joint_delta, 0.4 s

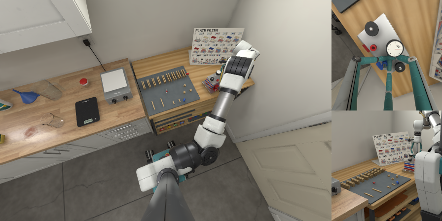R joints -47 146 -48 67 23 59 173, 490 -693 105, 1 0 -100, 52 -86 0, 0, tips 0 -7 194, 4 -1 194, 5 7 193. Torso joints 339. Base. Camera 64 -16 979, 34 -13 -93, -36 -93 0

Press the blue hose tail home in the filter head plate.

R488502497492508506499524t500517495i476490489m514482490 B500500500
